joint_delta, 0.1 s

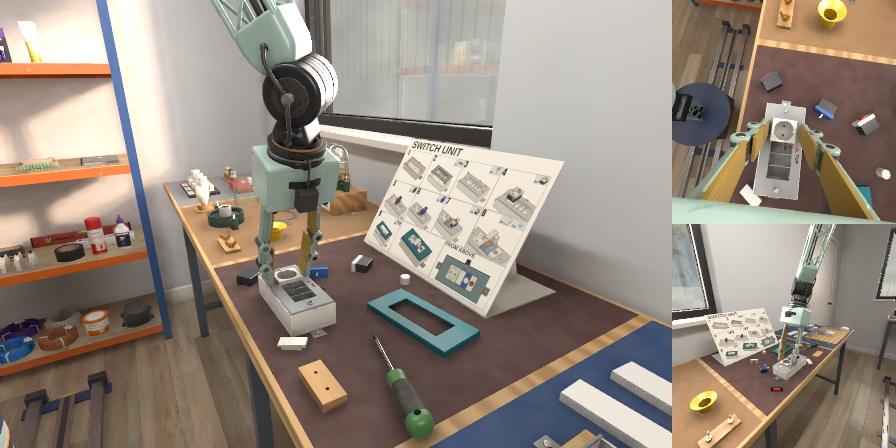R joints 17 33 120 32 37 46, 645 -80 74, 0 34 -94, 100 -1 0, 61. Torso joints 92. Base. Camera 412 -710 390, 45 83 -33, 87 -48 -3

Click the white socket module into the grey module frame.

R494492505495497500501 B500500500
